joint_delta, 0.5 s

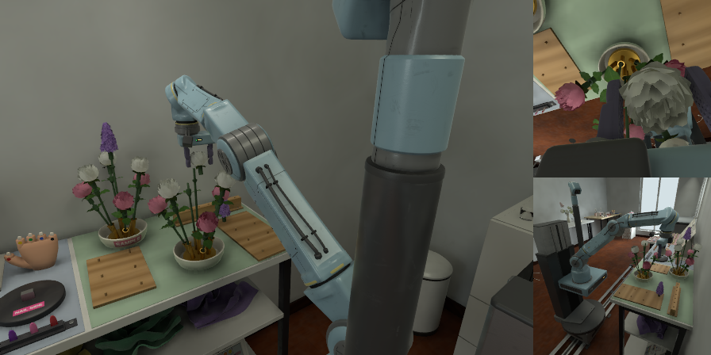R joints -12 44 -25 39 -26 123 -36, 677 43 249, -1 0 -100, -18 -98 0, 54. Torso joints 357. Base. Camera -179 392 534, 76 -55 -35, -59 -81 0

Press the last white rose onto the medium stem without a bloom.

R437465500561506475559490 B500500500
